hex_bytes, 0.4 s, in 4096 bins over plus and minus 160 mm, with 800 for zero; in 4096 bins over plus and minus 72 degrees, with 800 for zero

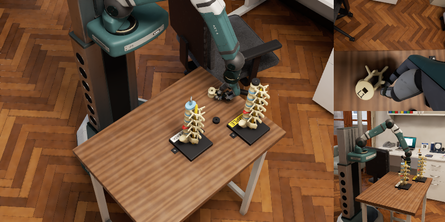R 225 1398 1195, -60 80 5, 79 61 -6, 0, tips 15 39 125, 16 55 126, 7 45 65. Base. Camera 2183, 0 78 63, 100 0 0

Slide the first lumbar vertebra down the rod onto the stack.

7D18507C280882883BFFF800800800800800800800800800800800800
